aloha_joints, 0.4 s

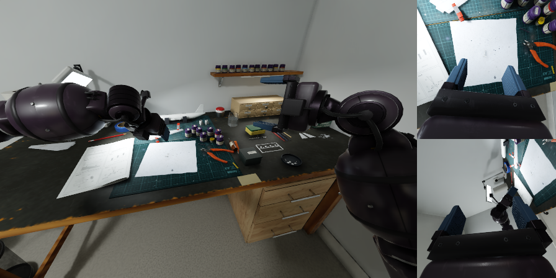R joints 94 22 -16 109 -115 61 91, 731 115 280, 21 97 -12, -23 -7 -97, 94. L joints 7 89 44 133 -121 82 70, 629 439 140, 53 23 -82, 41 -91 1, 70. Torso joints 33. Camera 366 48 387, 72 46 -52, 54 -84 0
[0.120, 1.556, 0.768, 2.330, -2.108, 1.424, 1.219, 0.74, 1.643, 0.377, -0.275, 1.897, -1.999, 1.070, 1.587, 0.99, 0.033]

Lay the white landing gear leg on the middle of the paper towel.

[0.120, 1.554, 0.776, 2.334, -2.103, 1.432, 1.217, 0.74, 1.643, 0.378, -0.275, 1.897, -2.000, 1.071, 1.588, 0.99, 0.033]
